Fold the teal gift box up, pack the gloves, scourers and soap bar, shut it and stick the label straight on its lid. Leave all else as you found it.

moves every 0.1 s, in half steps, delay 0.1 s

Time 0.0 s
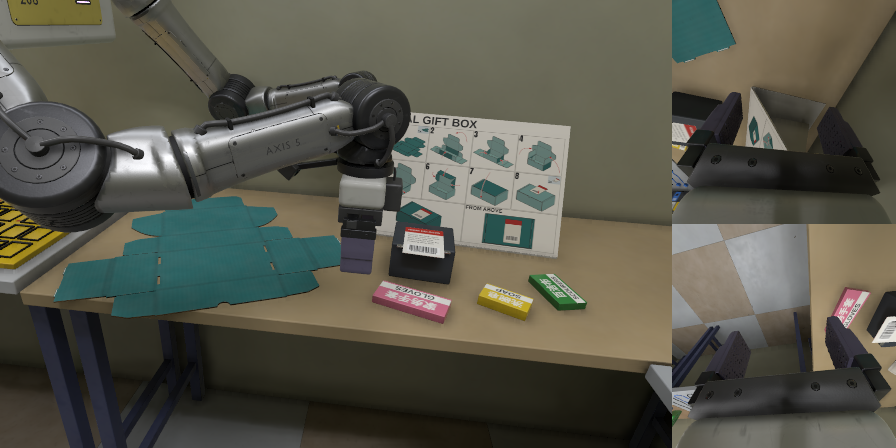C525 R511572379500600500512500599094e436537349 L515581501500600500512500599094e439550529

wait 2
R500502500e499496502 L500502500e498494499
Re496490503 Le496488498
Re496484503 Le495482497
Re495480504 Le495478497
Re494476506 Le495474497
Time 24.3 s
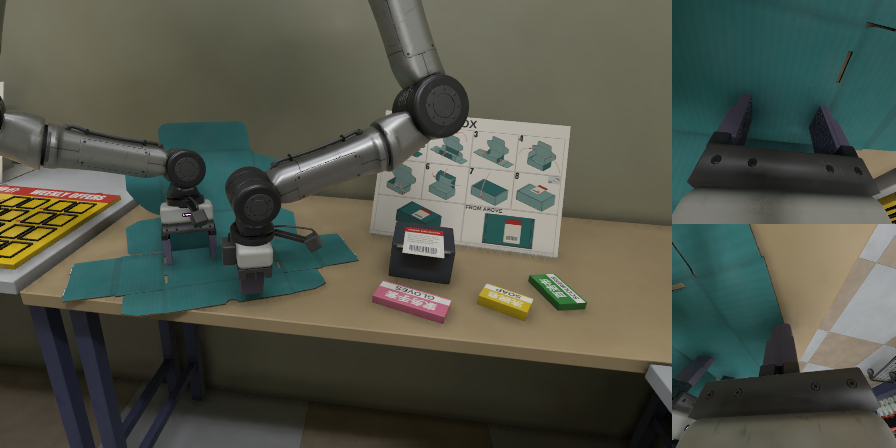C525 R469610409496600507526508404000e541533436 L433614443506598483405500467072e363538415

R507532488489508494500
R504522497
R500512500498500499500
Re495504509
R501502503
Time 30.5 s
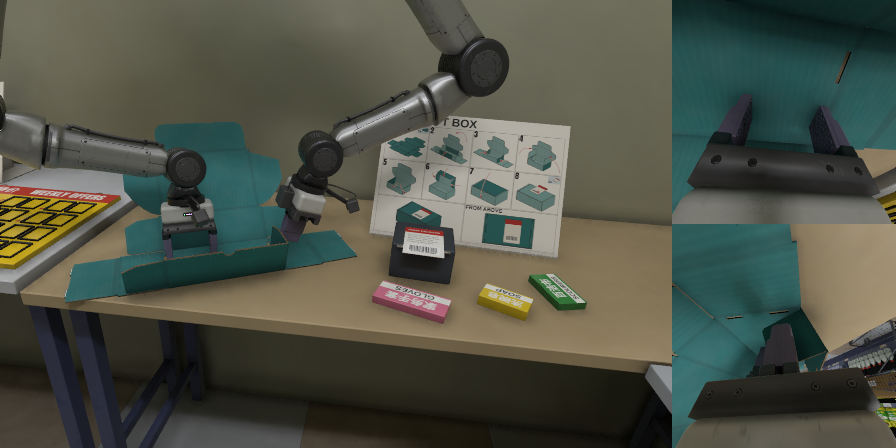C525 R480601444468595493536505407000e564519465 L433614444506598484406500466072e364538415

R479512459493500501500
R486514467
R486508513496506498500
R485498567495514497500
R484494595496518495500
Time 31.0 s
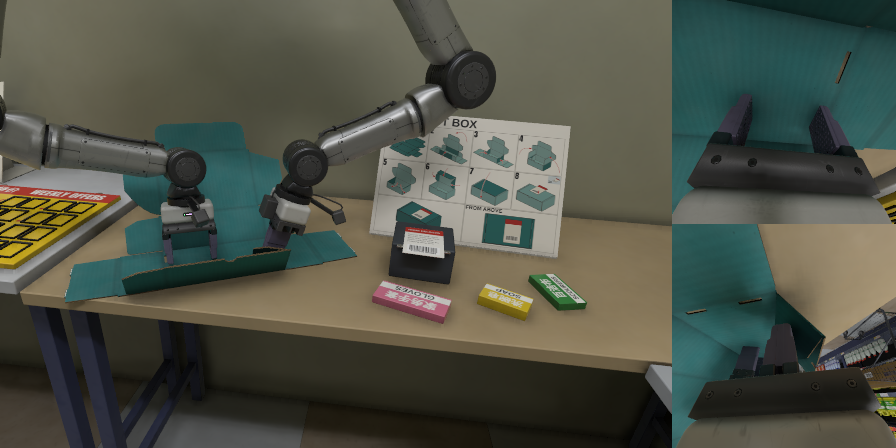C525 R474604437469594488535499406000e559523463 L433614444506598484406500466072e364538415

R493494594494520494500
R521498584489526492500
R553502575482534491500
R572504565481540490500e539458530
R576506563480540487500
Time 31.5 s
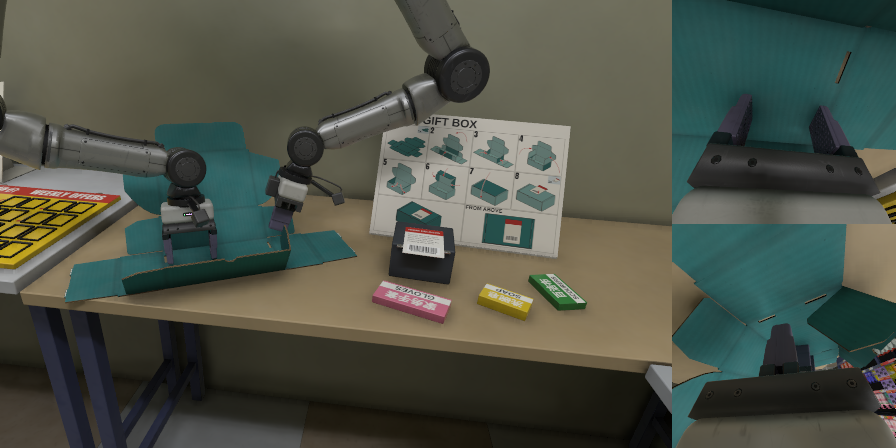C525 R476603460471595486513489401000e561519474 L433614444506598484406500466072e364538415

R566508567477540488500
R550512572475538491500
R513516577472530494500
R481520578468524497500
R460520581468520501500
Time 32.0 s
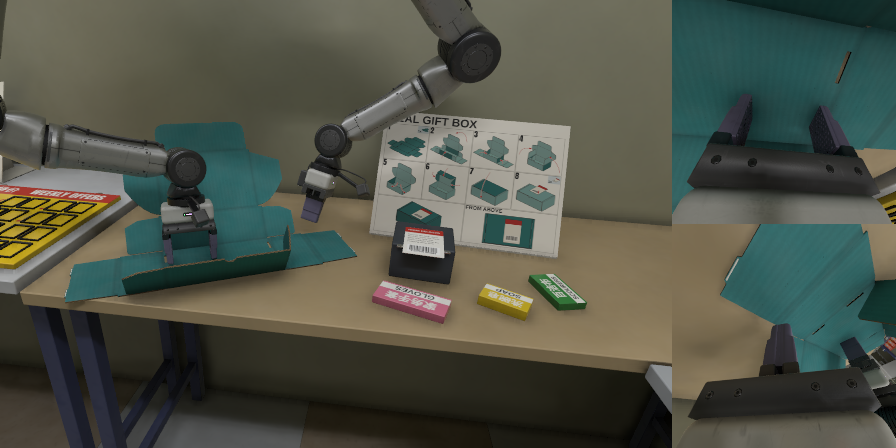C525 R490606479474593474478468408000e565512483 L433614444506598484406500466072e364538415

R460518572470518502500
R471510546480512503500
R490504515
hold
hold
